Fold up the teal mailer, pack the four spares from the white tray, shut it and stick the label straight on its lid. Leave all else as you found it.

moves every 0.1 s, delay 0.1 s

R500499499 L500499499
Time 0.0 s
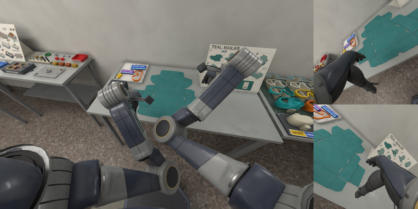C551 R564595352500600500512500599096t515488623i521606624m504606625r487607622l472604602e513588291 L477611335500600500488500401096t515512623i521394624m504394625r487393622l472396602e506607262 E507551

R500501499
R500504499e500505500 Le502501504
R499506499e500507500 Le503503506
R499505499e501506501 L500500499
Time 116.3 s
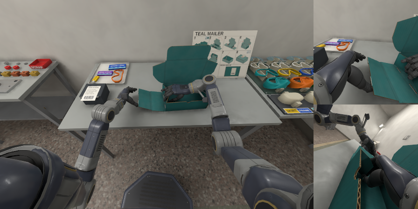C551 R520624359449586500414449497009t516541621i520575625m504555624r488563622l473605602e570609290 L475615359560570539533523408096t515507623i521395625m505394625r487393622l472397603e427630255 E507551

L525478502499497499500e488491535
L530482502498496499500t502501500e496491537
L532487503498495499500e501491537
L530491503498496499500
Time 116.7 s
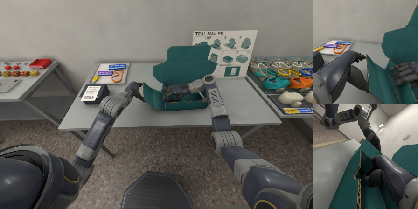C551 R520624359449586500414449497009t516541621i520575625m504555624r488563622l473605602e571609290 L487607360559570540538520410096t515508623i521395625m505394625r487393622l472397603e424625270 E507551

L527492502498497499500
L524493502498497499500
L521495502498498499500
L512497501t503500500
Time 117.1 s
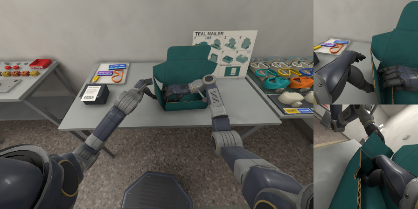C551 R520624359449586500414449497009t516541621i520575625m504555624r488563622l473605602e570609290 L497604361558571540542517411096t515508623i521395625m505394625r487393622l472397603e427622282 E507551

L494502499501501500500
L478506498502502500500
L472508497502502501500e490509470
L477507497502502501500
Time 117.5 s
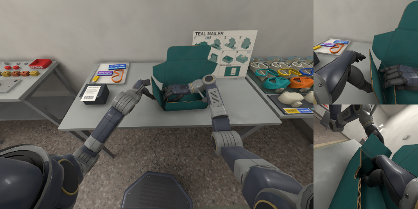C551 R520624359449586500414449497009t516541621i520575625m504555624r488563622l473605602e570609289 L491606361558570540539519410096t517508623i521395625m505394625r487393622l472397603e425624274 E507551

L488504499
hold
R499511498 Lt500500499
Lt499500500
hold
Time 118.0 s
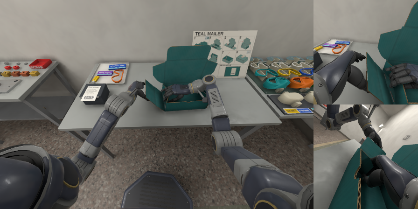C551 R520625359449586500414449497009t517541621i520575625m504555624r488563622l473605602e570609290 L488607360559570540538520410096t517508623i521395625m505394625r487393622l472397603e425626271 E507551

Lt499502501
L500501500t499503500
Lt499503500
hold
hold
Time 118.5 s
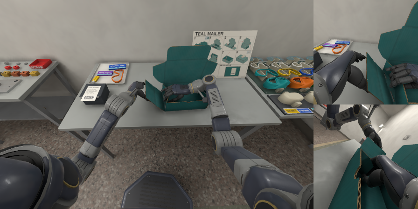C551 R520625359449586500414449497009t517541621i520575625m504555624r488563622l473605602e570609290 L488608361559570540538520410096t515512623i521395625m505394625r487393622l472397603e425626270 E507551

hold
hold
R498510497498499499500r500499500l499499501 L496501500500501500500
R496505496498498499500t500498501i500499500l499500500 L478507499502503501500
R493499494498497499500t501500500i500501500r500501500l500499500 L464511496503504500500e500509460
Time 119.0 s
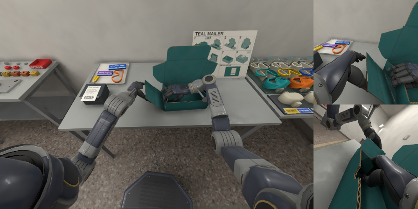C551 R520624359449586500414449497009t516541621i520575625m504555624r488563622l473605601e570609290 L486608360559570540537520409096t515512623i521395625m505394625r487393622l472397603e424626270 E507551

R489497494499498498500t501499500i500502500m500502500r500503500l500499500 L478509481498499497500e514511463
R489495497500499497500t500497500i500503500m500504500r500504500l500499501 L501506465492493496500e532513470
R495490498t500496500i500504500m500505500r500504500 L513505458490491496500e545513472
R500484499t499487502i500509501m500510500r500511500 L514505460490491496500e554509470
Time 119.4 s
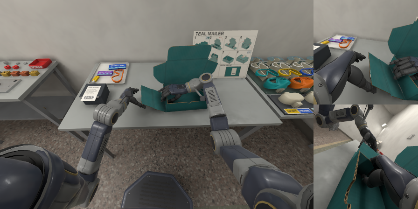C551 R516622357452588497412452495016t517538621i520578625m504559624r488566622l473605602e569608290 L480612348560570538543512411096t515512623i521395625m505394625r487393622l472397603e437632250 E507551

R502475499t499483503m500517500r500511500l499500500 L509503474493494497500
R503466500t499484502i501503500m500516500 L503501490
R508462501500501498500t499489501i501497500m500509501
R514463501500502495500i501495500
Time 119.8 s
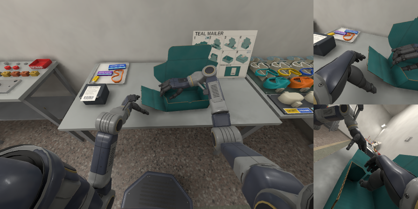C551 R517611357453588497412452495044t515522624i521584625m504576625r488577622l472603603e570606292 L482613342560570538548505413096t515512623i521395625m505394625r487393622l472397603e448633244 E507551

R524477502500503490500t500496500i500494500
R532493504500503486500l500501500
R536500505500504485500l500499500
R537502505500504484500i500499500l500498501e519485503
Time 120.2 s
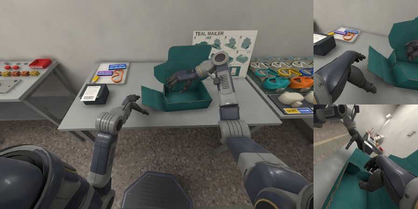C551 R532603359470596500404470501046t515517624i521578625m504577625r488577622l472603603e576598296 L482613342560571537548505413096t515512623i521395625m505394625r487393622l472397603e448633244 E507551

R537504504500504484500l500497502 Le497500501
R536505504500504484500l500496502
R533513504500504485500l500495503
R528523504500503488500l500495503
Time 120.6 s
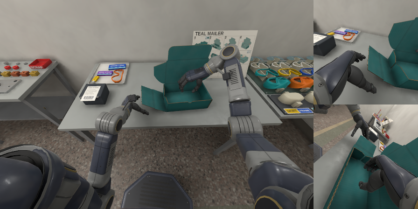C551 R549607362494600500400494507046t515516624i521577625m504577625r488577622l472598605e583593296 L482613342560571537548505413096t515512623i521395625m505394625r487393622l472397603e448633244 E507551

R517534502500502493500l500496502
R506541500500501497500l500494502
R500534499l500495502
R499522499l500494501
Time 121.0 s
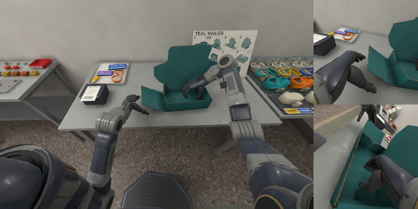C551 R553623362501600500400501509046t515516624i521577625m504577625r488577622l472591608e583598293 L482613341560571537548505413096t515512623i521395625m505394625r487393622l472397603e447633244 E507551

R500515499l500494501
R500514499l500494500
R500515499l499497500
Rt500500501l500496500
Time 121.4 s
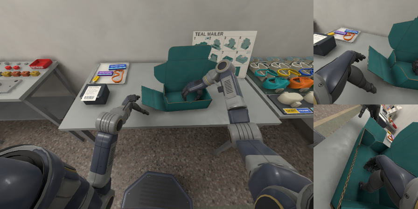C550 R553625363500600502400500509046t515516624i521576625m504576625r488577622l472583609e584599293 L483613342560571537548505413096t515512623i521395625m505394625r487393622l472397603e448633245 E507551

R501515499m500502501l500496500
Rt500501501
Ri500502501m499503501l500499500
hold
hold
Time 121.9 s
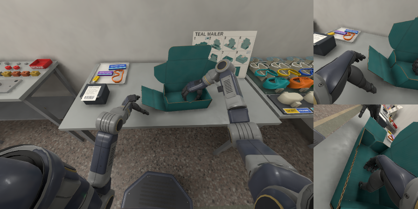C551 R554624363500600501400500509046t515516624i521577625m504576625r488577622l472580609e584599294 L482613342560571537548505413096t515512623i521395625m505394625r487393622l472397603e448633246 E507551

Rm500503501
Rm500503501
hold
Rm500504501
Ri499503502
hold
Rt499500501i499503501
hold
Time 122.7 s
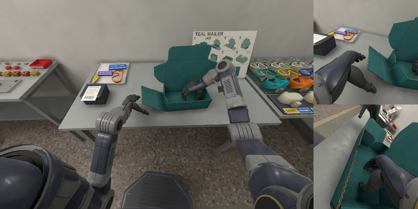C550 R553624363499600501400499509047t515516625i521576626m504579626r488577622l472580609e584599294 L482613342560571537548505413096t515512623i521395625m505394625r487393622l472397603e448633246 E507551

Ri500504500
Rm500500499
Ri500504500
Rt499500500m500499500
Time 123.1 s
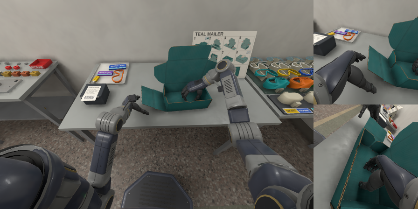C550 R554624363501600501400500509047t515517625i521577625m504580625r488577622l472580609e584599294 L482613342560571537548505413096t515512623i521395625m505394625r487393622l472397603e448633246 E507551

Rm500498500
hold
Rt499500499m500498500
Ri500505500
Ri500505501
Rm500499500
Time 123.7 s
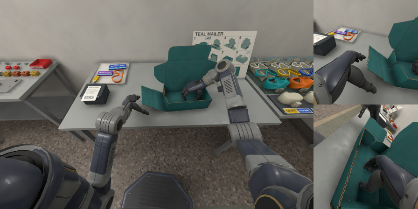C551 R553624363500600501400500509047t515516624i521577625m504578625r488577622l472580609e584599294 L482613342560571537548505413096t515512623i521395625m505394625r487393622l472397603e448633246 E507551

hold
Rm500498501
Rt499500501
Ri500505501
hold
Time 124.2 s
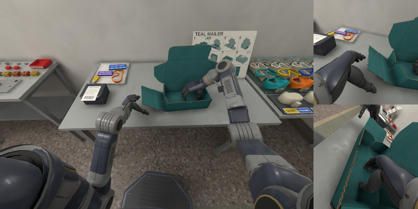C551 R554624363500600501400499509046t515516624i521577625m504577625r488577622l472580609e584599294 L482613342560571537548505413096t515512623i521395625m505394625r487393622l472397603e448633246 E507551

Ri500506501
hold
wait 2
L510497498501499501500t500494501i500503501m499503500r500503500l500502501
Ri500507501 L518494497502498502500t500485501i500511501m499511500r500511500l500509504e471498519
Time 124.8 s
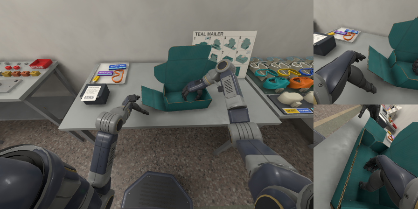C551 R554624363500600501400500509046t515516624i521576626m504577626r488577622l472580609e584599294 L482613342560571537548505413096t515512623i521395625m505394625r487393622l472397603e448633246 E507551

L518489501502500504500t500485501i500511500m500512500r500512500l500510505e457493540
Rm501500500 L516484507503504507500t500487500i500504500m500512500r500512500l500511504e460488554
Ri500507500 L519484509504506509500t500494500i501493500m500512500r500512500l499505502e473484556
L525487508504508510500i501497500m500501500r500506500l500501500e484482553
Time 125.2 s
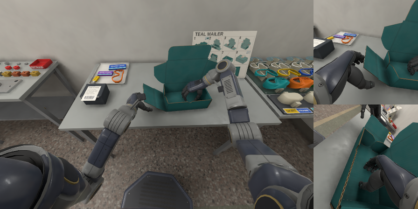C551 R554624363500600501400500509046t515516624i521576626m504577626r488577622l472580609e584599294 L490607343555574540546514412073t515494624i520405626m504408625r487408622l473411609e430629267 E507551

L529492508503510511500t500489500i500512500m501500500r500503500l500499500e493481548
Rm499500500 L529497508502511512500t501475497i500521500m500502500e499481542
L526499507501512512500t503462491i500524498m500510499l499499500e501482536
Ri499507501 L523499505500513511500t503469491i500521497m500513498r500502500l500502500e501483530
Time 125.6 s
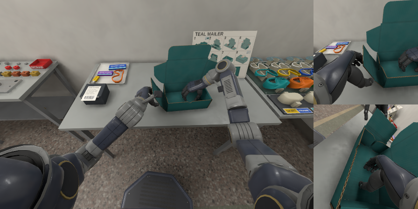C551 R554624363500600501400500509046t515517624i521577625m504577625r488577622l472580609e584599294 L502605346547581535529524407046t516476623i521417626m504412625r487413622l473411609e429620287 E507551

L520500505500513510500t499523503i500494500m500501501l499500500
L517501505499513509500t498534507i501485501m500496501r500502500l499499499
L512500505499514509500i501483501l500501500
L509499505500514509500t499510500i501490499l500501500
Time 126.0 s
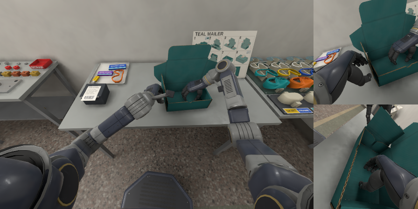C551 R554624363500600501400500509046t515517624i521577625m504577625r488577622l472580609e584599294 L510604348540588526506526404054t515486625i521417626m504416625r487415622l472412609e429613296 E507551

Ri500507501 L507499505501514508500
Rt499499500 L507500505501514508500
L507501505501515508500e493486511
L509502505502515508500i502497501e492486510
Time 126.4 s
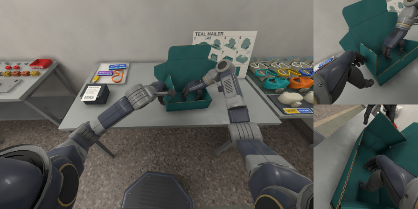C551 R554624363500600501400500509046t515517624i521577625m504577625r488577622l472580609e584599294 L512604349534592520485526405061t515491624i520413625m504415625r487415622l472413609e427609300 E507551

Ri500508501 L510505505502515507500
L509507505502516507500i503498501
Rt499499501 L507509506503516507500i503500500
L506510506505514507500i502501500
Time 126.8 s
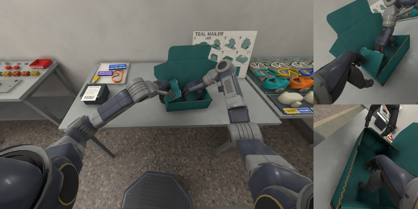C551 R554624363500600501400500509046t515517624i521577625m504577625r488577622l472580609e584599294 L515605351527595516461526412063t515491624i521411626m504415625r487415622l472413609e425604303 E507551

L507510504506513506500i501502500
R500516499 L509509501505512505500i500503500
Rt499498500 L509507501504511504500i499503500
L506505503502512503500m500499501
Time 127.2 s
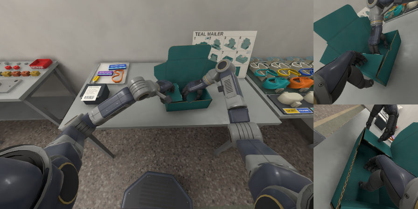C551 R554624363500600501400500509046t515517625i521577625m504577625r488577622l472580609e584599294 L517608353522595520442529424061t515491624i522414625m504416624r487415622l472413609e423602304 E507551

L503504507501514502500i499501500e492490503
L502504511501516502500m500499501e491487505
Rt499497500 L501504514500517502500
L501504514499518502500
